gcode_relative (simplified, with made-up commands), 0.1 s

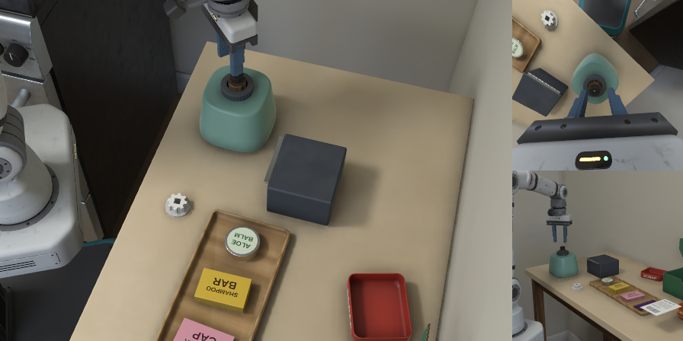R 483 17 174, 0 1 -100, -28 96 1, 38. Camera 347 -834 1077, 12 56 -82, 98 -20 0

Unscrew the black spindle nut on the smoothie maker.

G91 G1 X1.6 Y0.0 Z-8.4 A-0.5 B0.0 C-0.2 S38.1
